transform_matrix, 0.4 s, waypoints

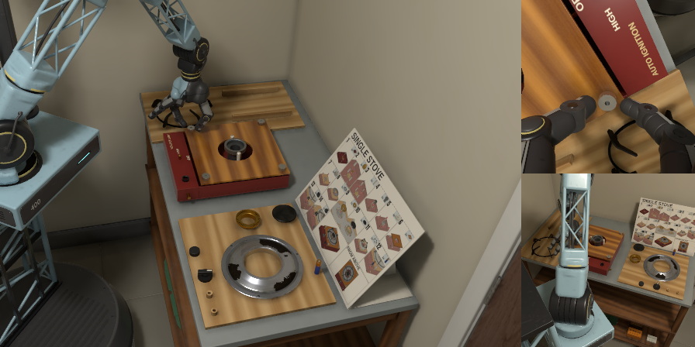R 305 536 106, 0 0 -100, -100 -5 0, 29, tips 0 -27 176, 30 124 157, 0 25 179, -30 125 157. Base. Camera 999 -851 1247, -23 72 -65, 93 37 8
matrix: 0.048 -0.999 -0.001 0.305 -0.999 -0.048 0.003 0.536 -0.003 0.001 -1.000 0.106; gripper: 0.029; thumb: 0.000 -0.027 0.176; index: 0.030 0.124 0.157; middle: 0.000 0.025 0.179; ring: -0.030 0.125 0.157
base: 0.000 0.000 0.000

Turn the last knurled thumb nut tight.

matrix: 0.609 -0.793 0.000 0.306 -0.793 -0.609 0.000 0.535 0.000 0.000 -1.000 0.104; gripper: 0.018; thumb: 0.000 -0.022 0.176; middle: 0.000 0.019 0.179
